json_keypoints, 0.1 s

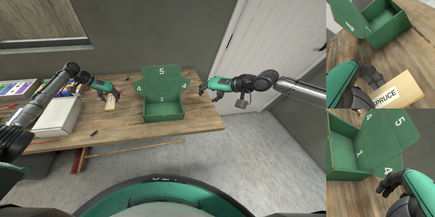R 475 -211 146, 26 2 -96, 56 81 17, 50, tips 15 14 125, 23 79 125, 6 80 125, -9 40 66, -21 40 59. L 520 310 62, 0 1 -100, -19 98 1, 44, tips 15 -14 124, 24 -74 125, 6 -74 125, -10 -41 57, -22 -41 52. Base. Head 1 50. Camera 97 2 532, 61 1 -79, 2 -100 0
{"right": {"points": [442.9, -213.3, 262.2, 455.0, -239.3, 140.5, 494.0, -182.3, 152.4], "thumb": [15.1, 14.2, 124.6], "index": [23.4, 79.0, 124.9], "middle": [6.0, 79.5, 125.4], "ring": [-9.5, 40.0, 65.6], "little": [-21.1, 39.5, 59.4]}, "left": {"points": [520.9, 309.7, 182.0, 514.3, 341.9, 62.2, 526.7, 278.7, 61.8], "thumb": [14.5, -14.4, 124.5], "index": [24.1, -73.6, 125.3], "middle": [6.1, -74.2, 125.0], "ring": [-9.8, -40.8, 57.4], "little": [-21.7, -41.2, 52.3]}, "base": [0.0, 0.0, 0.000], "head": [0.016, 0.866]}

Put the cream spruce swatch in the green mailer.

{"right": {"points": [442.4, -213.9, 262.0, 454.6, -239.9, 140.3, 493.6, -182.8, 152.2], "thumb": [15.2, 13.9, 124.6], "middle": [6.0, 79.3, 124.7], "little": [-21.0, 39.5, 59.5]}, "left": {"points": [501.3, 300.4, 228.6, 493.7, 324.8, 108.8, 507.9, 277.1, 108.5], "thumb": [16.1, -38.6, 120.3], "index": [22.8, -60.0, 122.4], "middle": [5.5, -63.0, 121.9], "ring": [-9.8, -41.5, 56.1], "little": [-21.6, -41.8, 51.0]}, "base": [-0.1, -0.1, 0.000], "head": [0.017, 0.864]}
